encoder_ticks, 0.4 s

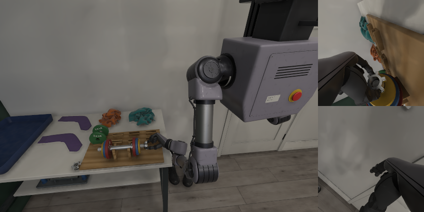R joints 9 16 99 15 -71 3, 531 -362 967, 0 0 -100, 100 0 0, 96, tips 15 -12 123, 26 105 124, 5 106 125, -16 106 122, -40 102 103. L joints -32 7 85 -105 -50 51, 274 423 894, 9 97 -22, -100 8 -5, 20, tips 16 -22 124, 22 -69 125, 5 -45 63, -12 -43 56, -28 -40 51. Torso joints 594. Base. Camera -430 485 1590, 84 -17 -51, -22 -98 -2
2149,2233,3176,2221,1244,2079,96,15,-12,123,26,105,124,5,106,125,-16,106,122,-40,102,103,1688,2123,3015,857,1474,2628,20,16,-22,124,22,-69,125,5,-45,63,-12,-43,56,-28,-40,51,594,0,0,2048

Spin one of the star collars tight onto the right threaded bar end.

2148,2233,3177,2221,1244,2079,96,15,-12,123,26,105,124,5,106,125,-16,106,122,-40,102,103,1686,2124,3011,853,1472,2635,6,15,-21,124,22,-68,125,5,-45,63,-12,-42,56,-27,-39,51,594,0,0,2048
